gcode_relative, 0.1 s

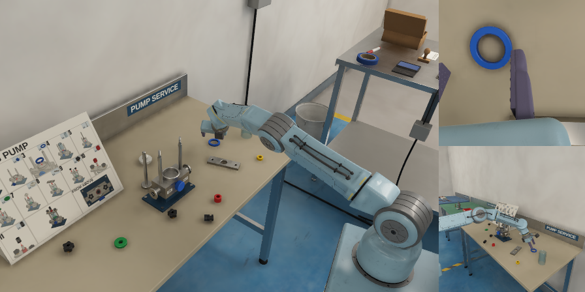R 734 -379 828, 14 -46 -88, -96 -27 -2, 66. Base. Camera 219 840 1752, 32 -74 -59, -90 -43 5

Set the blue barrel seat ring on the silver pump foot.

G91 G1 X-0.3 Y-0.8 Z-0.7
